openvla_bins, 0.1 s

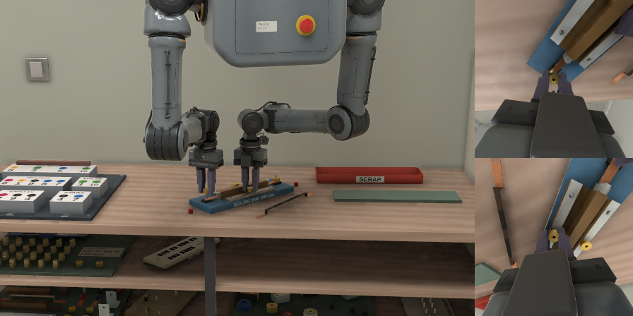R 41 90 2164, 0 96 27, -94 -9 32, 20. L -93 93 2104, 1 96 27, 92 10 -38, 21. Base. Camera 713, -1 -96 -27

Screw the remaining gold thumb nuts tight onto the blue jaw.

128 128 128 128 128 128 0 128 132 129 128 128 128 0 128 128 128
